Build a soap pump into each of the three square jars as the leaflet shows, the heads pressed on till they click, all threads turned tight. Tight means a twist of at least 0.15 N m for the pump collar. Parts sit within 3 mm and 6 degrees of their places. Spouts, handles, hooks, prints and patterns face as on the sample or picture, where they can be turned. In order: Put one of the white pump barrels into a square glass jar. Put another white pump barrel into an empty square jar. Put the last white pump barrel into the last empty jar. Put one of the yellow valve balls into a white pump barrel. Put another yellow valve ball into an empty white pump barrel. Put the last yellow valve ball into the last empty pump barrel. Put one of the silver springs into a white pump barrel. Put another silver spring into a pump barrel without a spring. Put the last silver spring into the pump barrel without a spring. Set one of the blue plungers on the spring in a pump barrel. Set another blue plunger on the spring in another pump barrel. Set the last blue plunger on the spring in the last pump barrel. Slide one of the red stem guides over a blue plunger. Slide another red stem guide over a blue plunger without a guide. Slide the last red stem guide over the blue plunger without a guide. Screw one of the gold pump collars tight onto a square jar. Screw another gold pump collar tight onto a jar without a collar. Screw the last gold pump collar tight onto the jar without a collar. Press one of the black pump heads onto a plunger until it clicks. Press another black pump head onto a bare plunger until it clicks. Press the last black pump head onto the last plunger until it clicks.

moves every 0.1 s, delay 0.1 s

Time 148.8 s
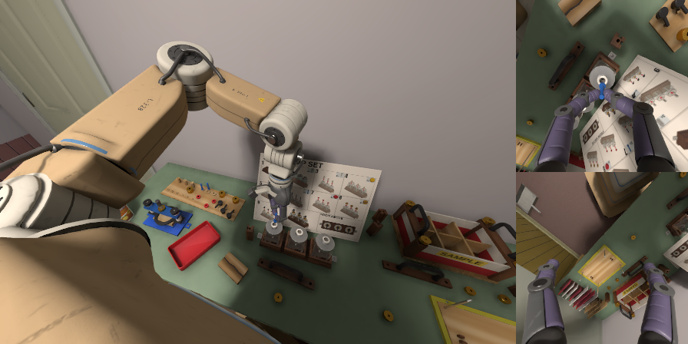C542 R602565232500600500462500593126t500426646i500574647e610490178 L514613327500600498466502594001t500509645i500491646e467520340 E538542

L499507500
L499506500
L498506499
L498505499
L498504500
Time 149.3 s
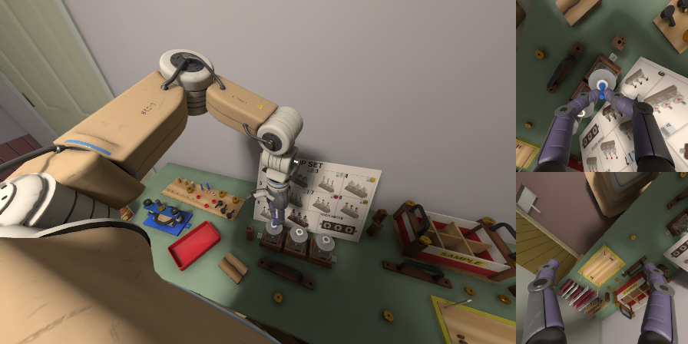C542 R602565232500600500462500593126t500426646i500574647e610490178 L514617327501600498466503594001t500509645i500491646e467523341 E538542

hold
hold
hold
L499500500
L499499500t500486493i500522489
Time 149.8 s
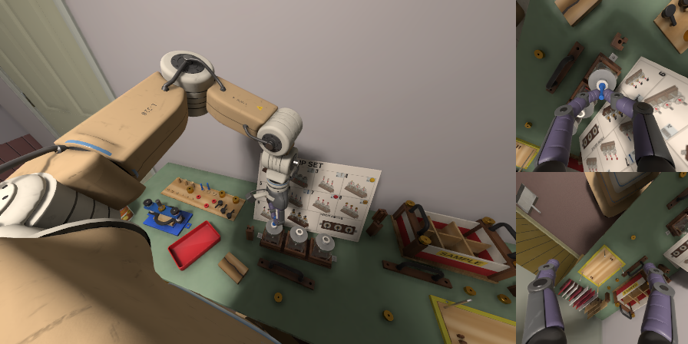C542 R602565232500600500462500593126t500426646i500574647e610490178 L514617327501600497466503594001t500509645i500491646e467523341 E538542

Lt500495498i500508497
L499499499t500501500i500499500
Lt500503500i500497500
Lt500505500i500496500
Lt500506500i500494500
L499499500
Li500497500
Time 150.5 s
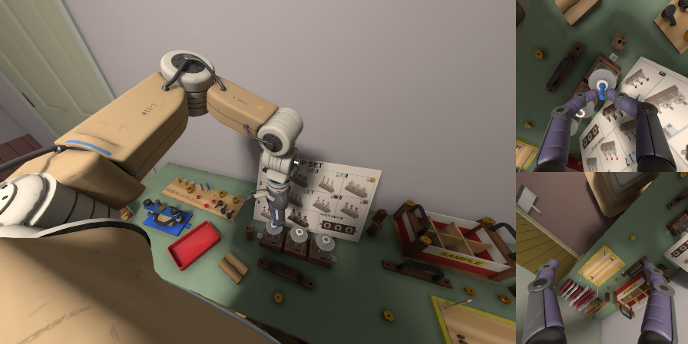C542 R602565232500600500462500593126t500426646i500574647e610490178 L514617327501600497466503594013t500515645i500486647e467523341 E538542

L499498500
L499493499t500500501
L498488500
L497483502
L496482506
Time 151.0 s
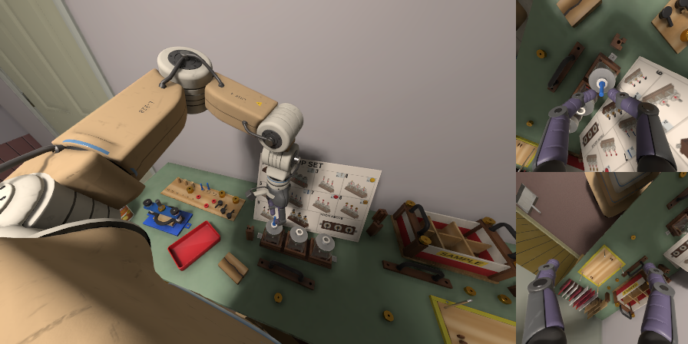C542 R602565232500600500462500593126t500426646i500574647e610490178 L514614327501600498466503594016t500517646i500484647e466522341 E538542

L496489508
L496498509
L497502506
hold
hold
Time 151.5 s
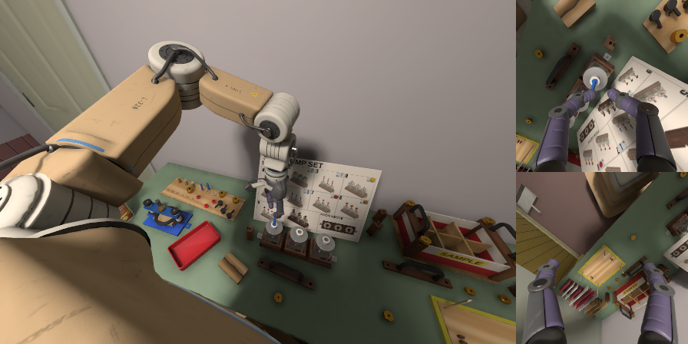C542 R602565232500600500462500593126t500426646i500574647e610490178 L513611331501600497466503594016t500517646i500484647e463520341 E538542

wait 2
L498502499
L498505499
L498508499
L498509500
L498511500
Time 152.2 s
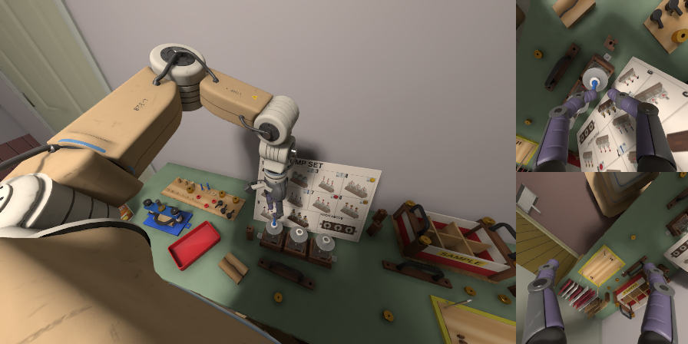C542 R602565232500600500462500593126t500426646i500574647e610490178 L512613331501600498466503594013t500517646i500487645e463521341 E538542

L499511499i500492504
Li500489506
Li500485508
L498505499i500481509
Li500478509
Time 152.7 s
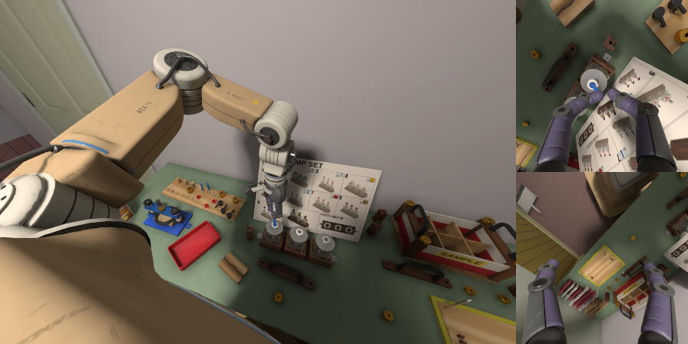C542 R602565232500600500462500593126t500426646i500574647e610491178 L512615331501600498466503594005t500517646i500495641e464522342 E538542

Li500476509
L498503498i500474509
L499502498i500471510
L499500497i500470509
L499500497i500469509
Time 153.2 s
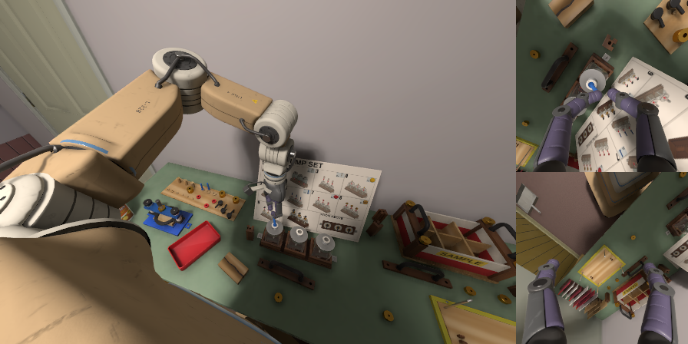C542 R602565232500600500462500593126t500426646i500574647e610490178 L512614332501600498466502594008t500517646i500492644e464522342 E538542

L499499496i500469508
L499498497i500474505
L499497499i500488501e503495498
L499495499i500512497
L499494499i500521496
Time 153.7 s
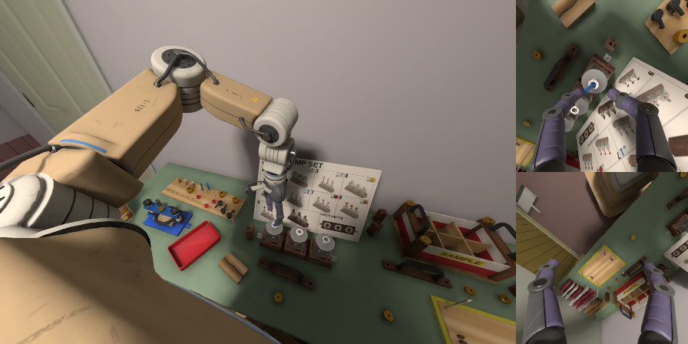C542 R602565232500600500462500593126t500426646i500574647e610490178 L512614331501600497466503594039t500517646i500461652e463521341 E538542

L499494499i500520495
hold
Li500505498
hold
hold
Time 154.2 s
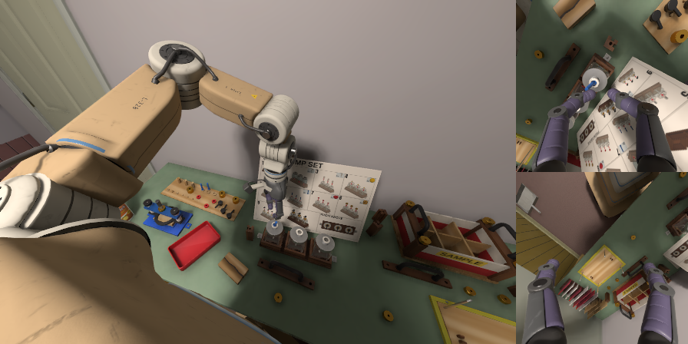C542 R602565232500600500462500593126t500426646i500574647e610491178 L512612331501600497466503594017t500517646i500483647e463519341 E538542

L501500495i500501500
L503501490
L505502485
L505505483
L503511488
L501515495
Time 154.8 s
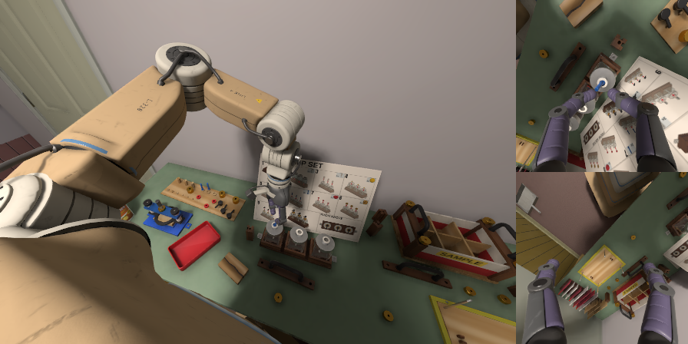C542 R602565232500600500462500593126t500426646i500574647e610491178 L514614326501600498466502594016t500517646i500484647e467520340 E538542

L500514500
L499509501
L498504502
L498501503t500494500i500505500
L498499504
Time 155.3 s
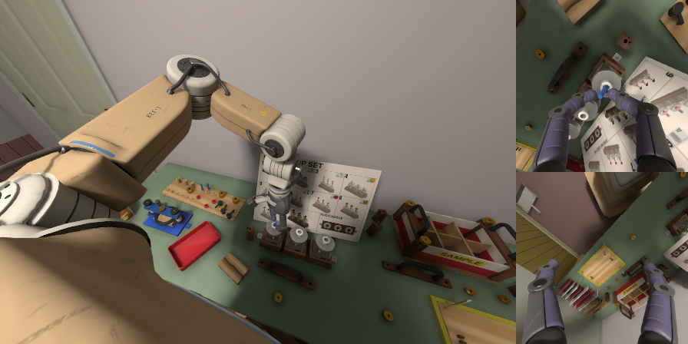C542 R602565232500600500462500593126t500426646i500574647e610491178 L515620325501600498466503594016t500517646i500484647e469525341 E538542

L498499503t500494500i500505500
L498498502t500494500i500505500
Lt500494500i500501500
Lt500496498i500506498
Lt500490494i500518491
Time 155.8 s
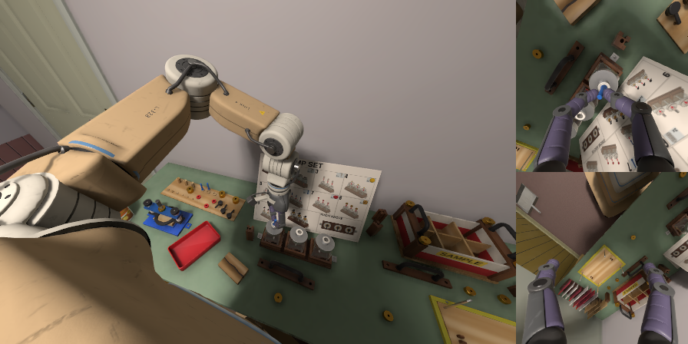C542 R602565232500600500462500593126t500426646i500574647e610491178 L514620327501600498466503594004t500509647i500488647e468525341 E538542

Lt500483490i500529484
Lt500481489i500530483
hold
hold
L499500500
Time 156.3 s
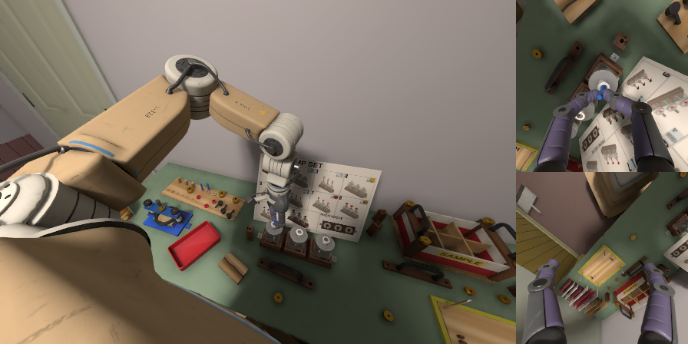C542 R602565232500600500462500593126t500426646i500574647e610491178 L514620327501600498466503594001t500507645i500490646e468525341 E538542

L499501500t500484492i500526486
L498501501t500490496i500518492
L498501502t500493497i500514494
L498501502t500491496i500516493
L498501502t500489494i500519491
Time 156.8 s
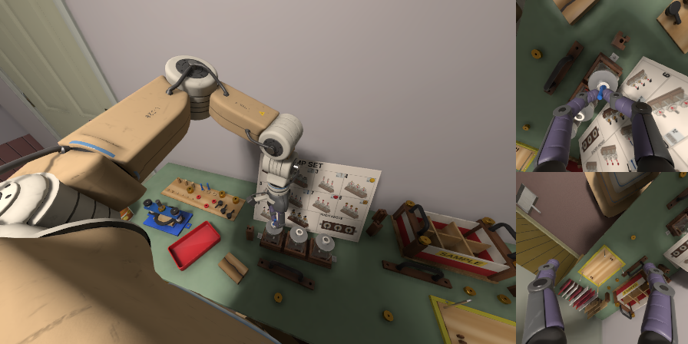C542 R602565232500600500462500593126t500426646i500574647e610491178 L514620327501600497466503594002t500508646i500490646e468525341 E538542

L498500502t500487493i500521489
Lt500485492i500524487
Lt500484492i500527486
Lt500482491i500529484
hold
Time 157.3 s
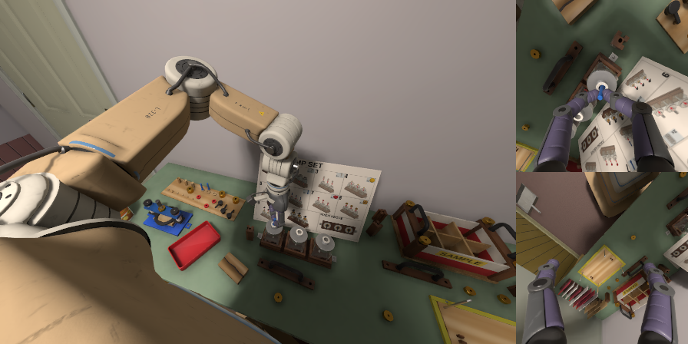C542 R602565232500600500462500593126t500426646i500574647e610491178 L514620328501600497466503594001t500508645i500490646e467525341 E538542

Lt500479488i500533480
L498502501t500478487i500535478
L498503501t500477487
L497504502t500478487
L497505502
hold
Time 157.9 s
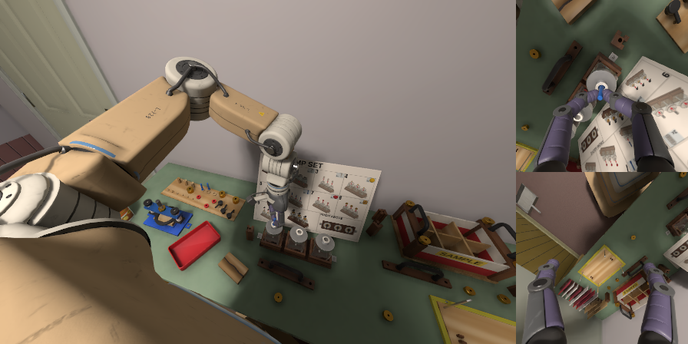C542 R602565232500600500462500593126t500426646i500574647e610491178 L514621328501600497467503594000t500507645i500490646e467526342 E538542

hold
hold
L498504499
L498506499
hold
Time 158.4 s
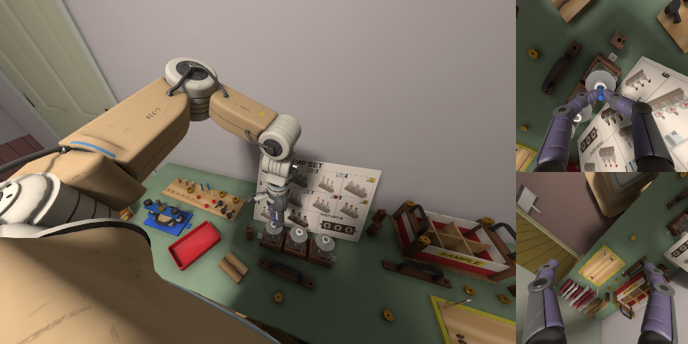C542 R602565232500600500462500593126t500426646i500574647e610491178 L514621328501600497466503594000t500507645i500490645e467526342 E538542

hold
L497505499
L496506499t500476486i500536477
hold
hold
L497504499
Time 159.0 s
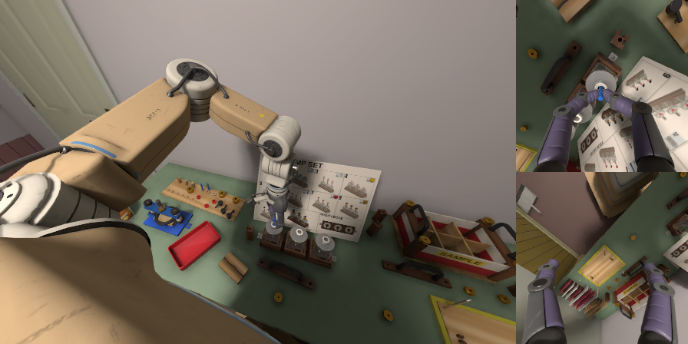C542 R602565232500600500462500593126t500426646i500574647e610491178 L514622328501600498466503594000t500507645i500490645e467526342 E538542

L498503499
L498501499
L499500499t500481490i500528484
L499500499t500493497i500511496
Lt500501500i500499500
Lt500503500i500497500
Lt500503500i500496500
hold
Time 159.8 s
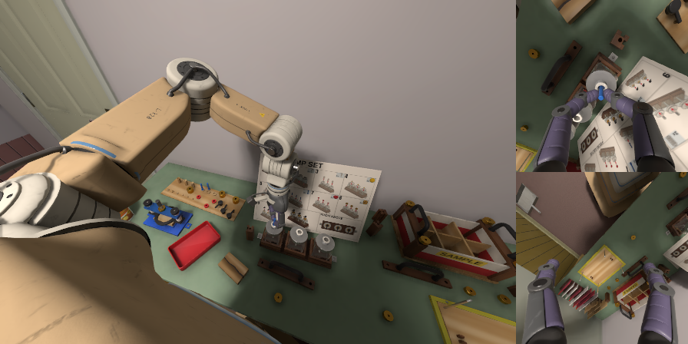C542 R602565232500600500462500593126t500426646i500574647e610491178 L514621328501600498466503594005t500510646i500488646e468526341 E538542

hold
Lt500503500
L499498499t500504500
L499496499i500499501
L499492499
L499487500
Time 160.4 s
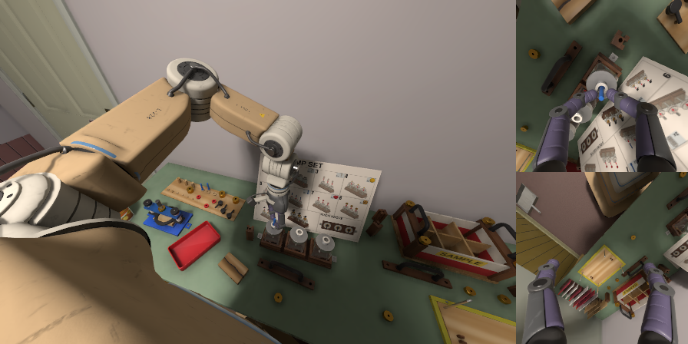C542 R602565232500600500462500593126t500426646i500574647e610491178 L514621327501600498466503594013t500515646i500485646e468525341 E538542

L499483500
L499485499
L499489499
L499494499
hold
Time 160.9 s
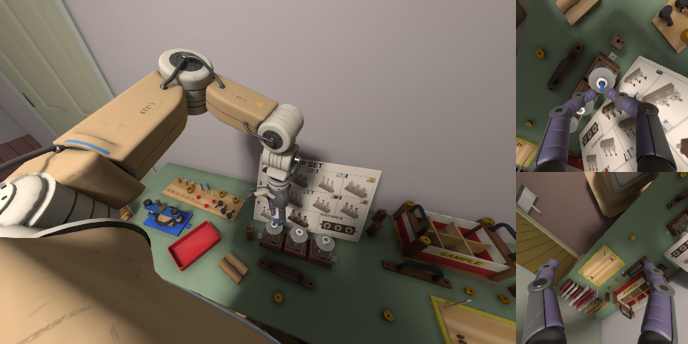C542 R602565232500600500462500593126t500426646i500574647e610491178 L514615328501600498466503594014t500516646i500485647e466522341 E538542

hold
L497494501t500501500i500499500
L493489505
L481492515500498500500e482495503
L468500525500496500500e469498506
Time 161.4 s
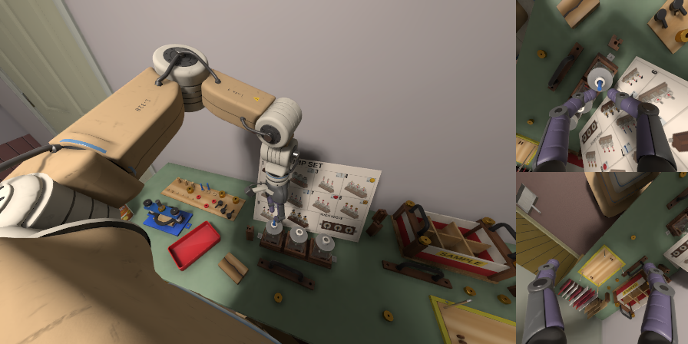C542 R602565232500600500462500593126t500426646i500574647e610491178 L513612329501600498466503594016t500516646i500484647e465521341 E538542

L459507532500494500500
L457510535500492501500
L455511537500490501500
L456511536501489501500
L455511536501488500500
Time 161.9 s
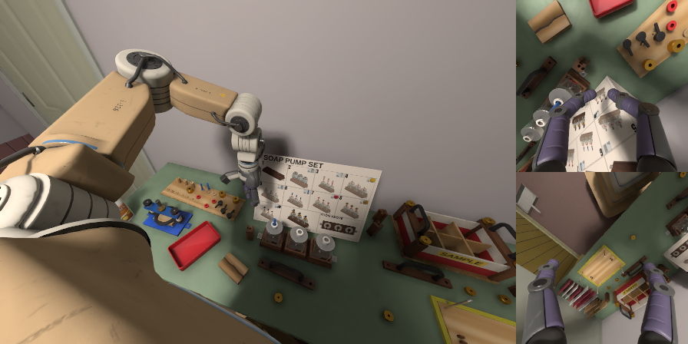C542 R602565232500600500462500593126t500426646i500574647e610490178 L492616347501600497454503589016t500517646i500484647e445523344 E538542

L456512536501488501500e469507498
L456512536501487501500
L458511536502487501500
L457511535502488501500
L455511536501489501500
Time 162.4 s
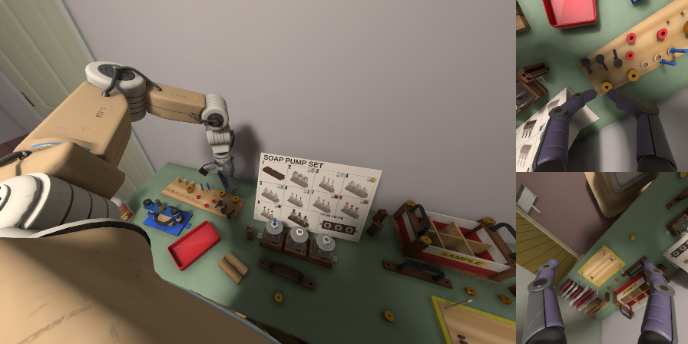C542 R602565232500600500462500593126t500426646i500574647e610490178 L467624368500600498433501575016t500517646i500484647e427529343 E538542

L456511536501490500500e488514499
L457511535502491500500e492518499
L460512533502492501500
L464513529501494501500
L477511520e510514503
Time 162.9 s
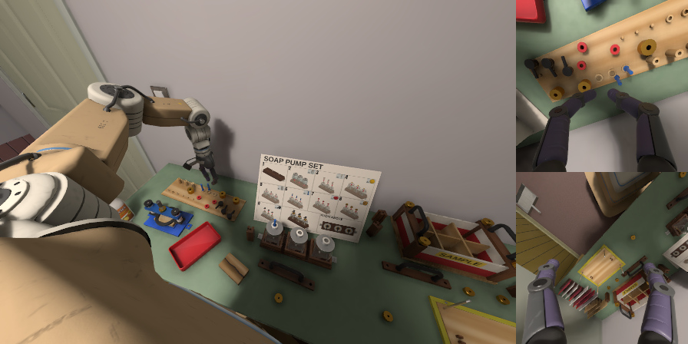C542 R603566232500600500463500593126t500426646i500574647e611491178 L446632386500600499423501563016t500517646i500484647e425538343 E538542

L487509511e508512502
L495504503e504507501
L499499500
hold
hold
hold
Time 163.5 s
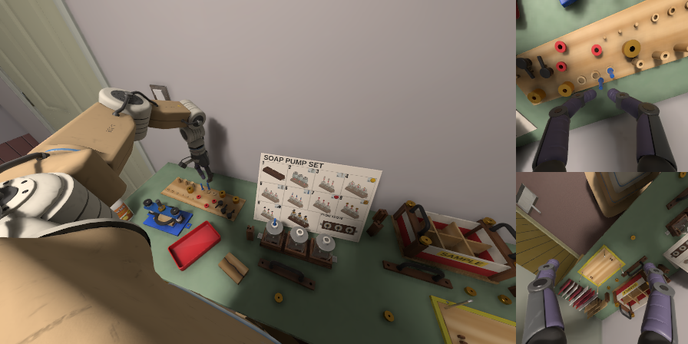C542 R602565232500600500462500593126t500426646i500574647e611490178 L442634389500600499422500563016t500517646i500484647e426539343 E538542

hold
L501498498
L502498497
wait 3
L501502499500499500500
L500507499501499500500
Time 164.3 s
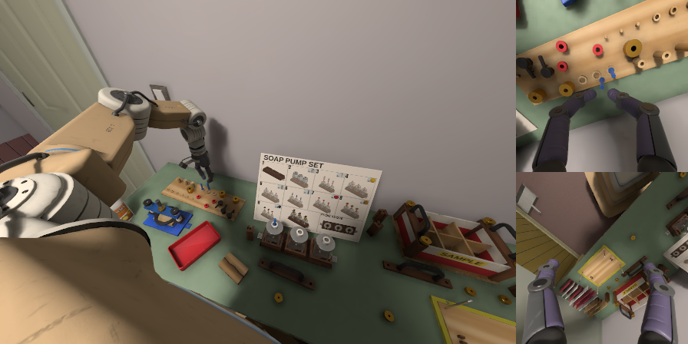C542 R602565232500600500462500593126t500426646i500574647e611490178 L442634389500600500422500563016t500517646i500484647e426539343 E538542

L500513499
L500515498
L500513498
L500508499
hold
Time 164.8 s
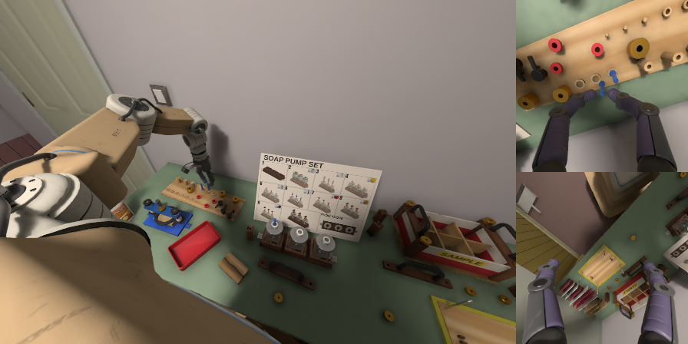C542 R602565232500600500462500593126t500426646i500574647e611490178 L443640389500600500422500562016t500517646i500484647e427543343 E538542

L500499498
hold
Lt500496500i500505500
hold
Lt500496500i500505500
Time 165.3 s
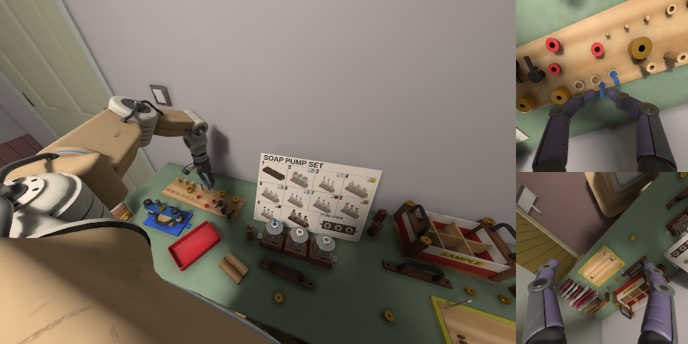C542 R602565232500600500462500593126t500426646i500574647e611490178 L443642389500600500422500563015t500516646i500484647e427544343 E538542

Lt500496500i500505500
Lt500496500i500505500
Lt500496500i500506500
Lt500497499i500507497
Lt500489494i500518490
Lt500482490i500527483
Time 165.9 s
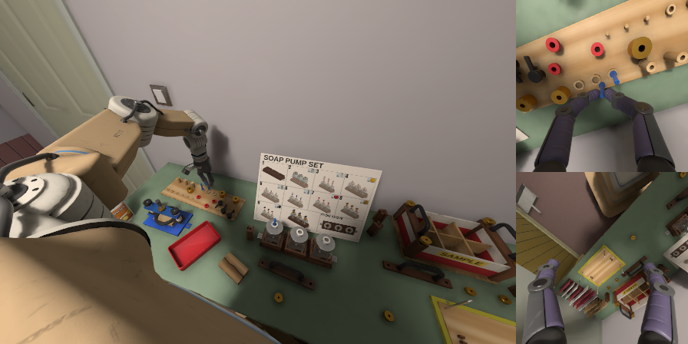C542 R602565232500600500462500593126t500426646i500574647e611490178 L443641389500600500422500563004t500511646i500490648e427544343 E538542

Lt500481489i500528483
Lt500481490
hold
hold
L500492499
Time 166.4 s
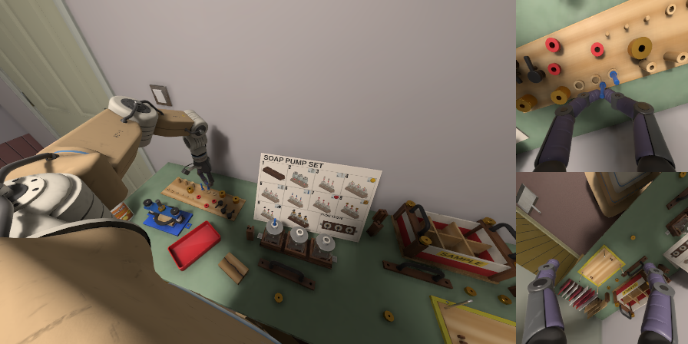C542 R602565232500600500462500593126t500426646i500574647e611490178 L443642389500600500422500563001t500510645i500492646e427544343 E538542

L500484499
L501471498
L504460496500501500500
L511454490500505500500
L520454484500509500500
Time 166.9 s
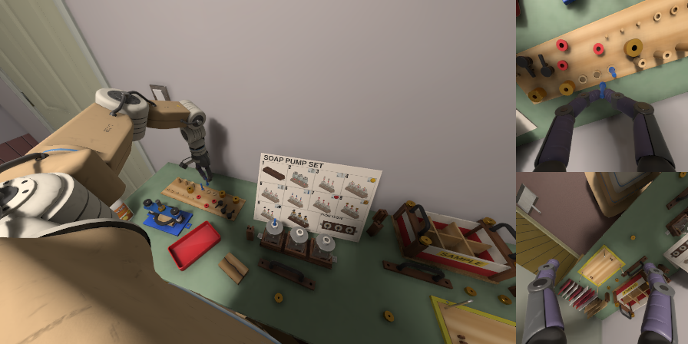C542 R602565232500600500462500593126t500426646i500574647e611490178 L443631388500600501422500563001t500510645i500492646e424538342 E538542

L529463476499514500500
L537473470499519500500e505485500
L543483467499523500500e512484502
L545488465500525500500e516484503
L544491464499527500500
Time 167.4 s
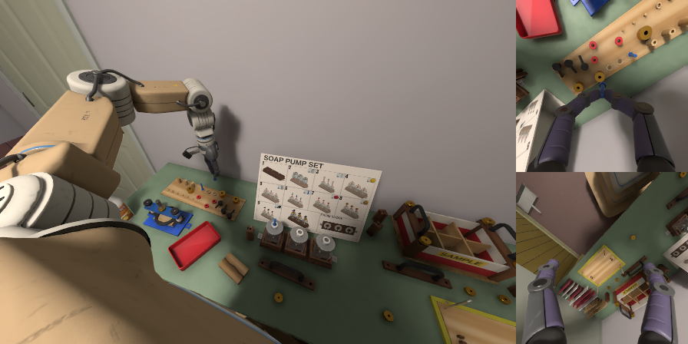C542 R603565232500600500462500593126t500426646i500574647e611491178 L459615377500600501442500582001t500509645i500492646e422529341 E538542

L544491464499529500500
L545491465499531500500
L544491466499531500500
L544490465499532500500
L544491465499532499500e537485500
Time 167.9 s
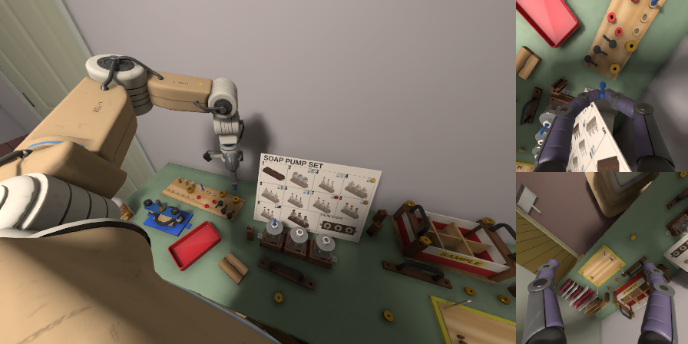C542 R602565232500600500462500593126t500426646i500574647e611491178 L482611359499600500491499600001t500509645i500492646e434524343 E538542

L543491466499532499500e541480496
L543490466500531500500e543483494
L543490466500530500500e543489493
L543491466499529499500e544491490
L542492467499527499500
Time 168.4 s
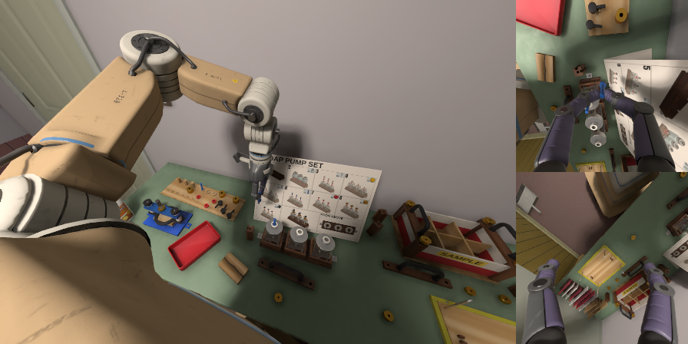C542 R602565232500600500462500593126t500426646i500574647e610490178 L504606342499600501547500589001t500509645i500492646e455515341 E538542

L543491466500525499500
L543493466500522500500
L542496467499520500500
L535507472499515499500
L527517478500510499500
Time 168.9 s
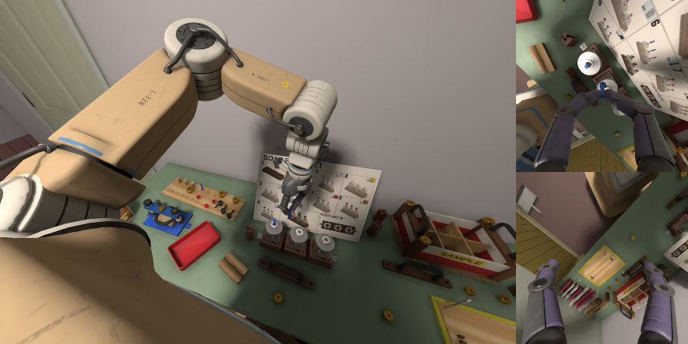C542 R602565232500600500462500593126t500426646i500574647e610490178 L529604323499600500581501558001t500509645i500492646e482513331 E538542

L515520488500505499500
L505516495
L499508499500500499500
hold
hold
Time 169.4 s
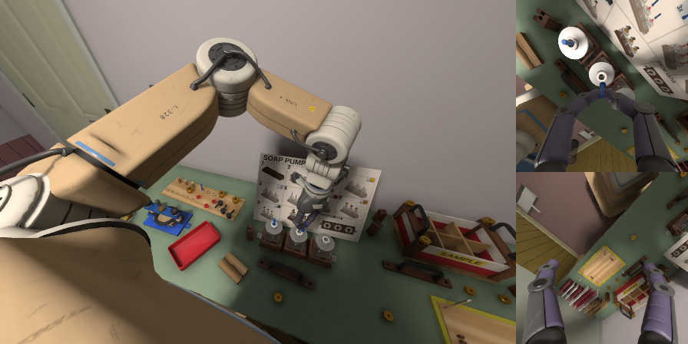C542 R602565232500600500462500593126t500426646i500574647e610490178 L535612318500600500585500552001t500509645i500492646e487518329 E538542

hold
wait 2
L498499501
L497499501
L497499501
hold
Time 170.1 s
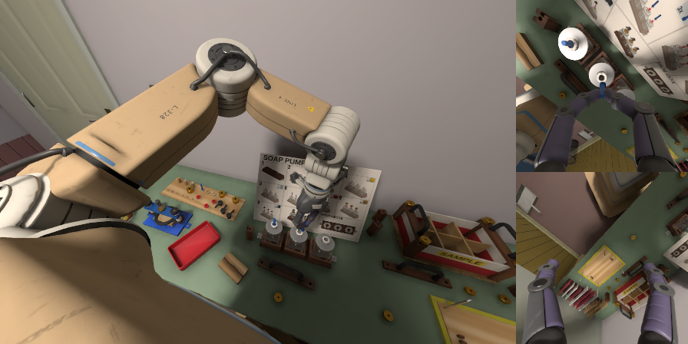C542 R602565232500600500462500593126t500426646i500574647e610490178 L535612319500600500585500553001t500509645i500492646e487518329 E538542

L498499500
hold
L498500500
L497502502499500501500
L496504504499500502500
L497506503
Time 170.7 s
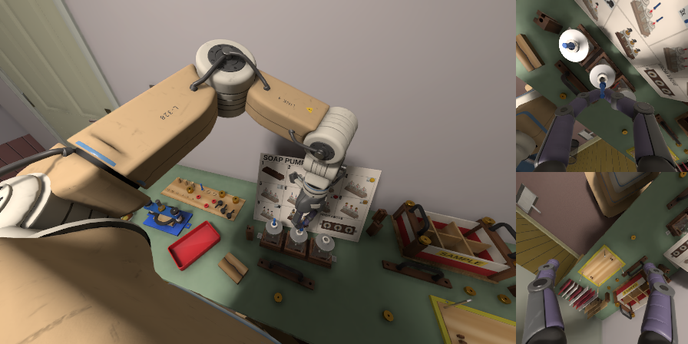C542 R602565232500600500462500593126t500426646i500574647e610490178 L534613319499600499585502553001t500509645i500492646e487519330 E538542

L498507500
L498507499
L498507500
L498507500
L498506499
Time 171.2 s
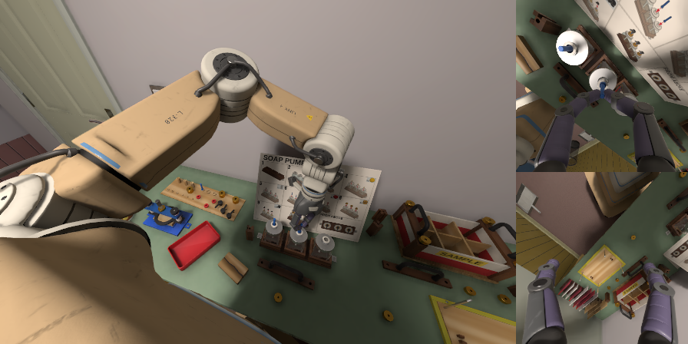C542 R602565232500600500462500593126t500426646i500574647e610490178 L534617320498600499585502553001t500509645i500492646e487521330 E538542

hold
hold
L499502500
L499504500t500478488i500532480
L499506500t500477487i500533479
